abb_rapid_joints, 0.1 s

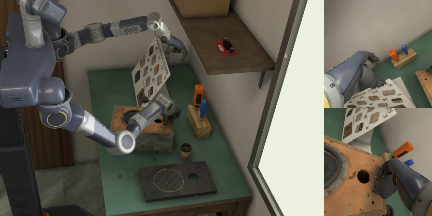R joints -7 51 -49 49 47 -50 -17, 585 118 127, 2 3 -100, 58 81 4, 9, tips 17 30 107, 18 64 108, 6 43 74, -10 40 66, -21 39 59. L joints 45 80 -65 70 59 -74 18, 650 308 353, 0 0 -100, -100 1 0, 52, tips 15 -13 125, 24 -80 125, 6 -80 126, -10 -40 66, -21 -39 59. Torso joints 701. Base. Camera 156 -1340 1415, 20 76 -62, 97 -22 6
T_ROB_R: MoveAbsJ [-6.8,51.1,-48.7,49.0,46.6,-50.5,-17.3], vmax, fine, tool0;
T_ROB_R: g_MoveTo 8.6;
T_ROB_R: Set_thumb [17.4,30.0,106.5];
T_ROB_R: Set_index [17.9,63.9,107.9];
T_ROB_R: Set_middle [6.4,43.3,74.4];
T_ROB_R: Set_ring [-9.9,40.1,66.1];
T_ROB_R: Set_little [-20.9,38.9,59.3];
T_ROB_L: MoveAbsJ [45.5,79.6,-65.4,69.9,59.3,-73.6,18.4], vmax, fine, tool0;
T_ROB_L: g_MoveTo 52.2;
T_ROB_L: Set_thumb [14.7,-12.9,124.8];
T_ROB_L: Set_index [24.0,-80.0,125.4];
T_ROB_L: Set_middle [6.2,-80.1,125.6];
T_ROB_L: Set_ring [-9.8,-40.0,66.0];
T_ROB_L: Set_little [-21.0,-38.9,59.2];
Set_torso [700.9];
Set_base [0.0,0.0,0.0];

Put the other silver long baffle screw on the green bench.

T_ROB_R: MoveAbsJ [-7.1,51.0,-48.7,48.2,46.6,-49.9,-17.5], vmax, fine, tool0;
T_ROB_R: g_MoveTo 8.5;
T_ROB_R: Set_thumb [17.4,29.9,106.7];
T_ROB_R: Set_middle [6.4,43.4,74.8];
T_ROB_R: Set_ring [-9.9,40.2,66.3];
T_ROB_R: Set_little [-21.0,39.3,59.3];
T_ROB_L: MoveAbsJ [45.4,79.6,-65.4,69.8,59.3,-73.6,18.3], vmax, fine, tool0;
T_ROB_L: g_MoveTo 52.6;
T_ROB_L: Set_thumb [14.3,-12.8,124.7];
T_ROB_L: Set_index [24.5,-79.8,125.4];
T_ROB_L: Set_middle [6.3,-80.8,125.6];
T_ROB_L: Set_ring [-9.8,-40.1,65.8];
T_ROB_L: Set_little [-21.5,-39.0,58.9];
Set_base [0.1,0.0,0.0];
